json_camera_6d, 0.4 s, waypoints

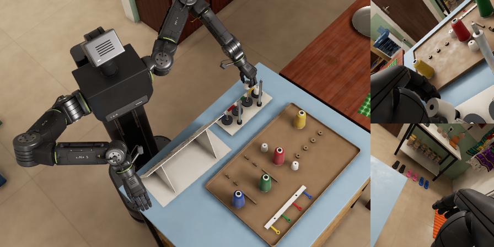R -151 252 1484, 10 53 84, 49 71 -50, 81, tips 13 -10 103, 18 89 104, 3 90 105, -11 90 102, -24 88 86. L 291 -187 1955, 11 53 84, -78 -48 40, 22, tips 13 -20 104, 20 -55 105, 5 -55 105, -8 -36 47, -18 -35 43. Base. Camera 1763, -11 -53 -84
{"right": {"position": [-0.151, 0.252, 1.484], "rotation": [0.864, -0.467, 0.185, 0.492, 0.710, -0.504], "gripper": 0.081, "thumb": [0.013, -0.010, 0.103], "index": [0.018, 0.089, 0.104], "middle": [0.003, 0.090, 0.105], "ring": [-0.011, 0.090, 0.102], "little": [-0.024, 0.088, 0.086]}, "left": {"position": [0.291, -0.187, 1.955], "rotation": [-0.618, 0.696, -0.365, -0.779, -0.481, 0.403], "gripper": 0.022, "thumb": [0.013, -0.020, 0.104], "index": [0.020, -0.055, 0.105], "middle": [0.005, -0.055, 0.105], "ring": [-0.008, -0.036, 0.047], "little": [-0.018, -0.035, 0.043]}, "base": [0.000, 0.000, 0.000]}

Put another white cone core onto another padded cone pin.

{"right": {"position": [-0.151, 0.252, 1.484], "rotation": [0.864, -0.467, 0.186, 0.492, 0.710, -0.504], "gripper": 0.081, "thumb": [0.013, -0.010, 0.103], "index": [0.018, 0.089, 0.104], "middle": [0.003, 0.090, 0.105], "ring": [-0.011, 0.090, 0.102], "little": [-0.024, 0.088, 0.086]}, "left": {"position": [0.298, -0.169, 1.984], "rotation": [-0.615, 0.713, -0.336, -0.777, -0.476, 0.411], "gripper": 0.008, "thumb": [0.013, -0.032, 0.101], "index": [0.019, -0.050, 0.104], "middle": [0.005, -0.050, 0.104], "ring": [-0.008, -0.035, 0.048], "little": [-0.018, -0.035, 0.043]}, "base": [0.000, 0.000, 0.000]}
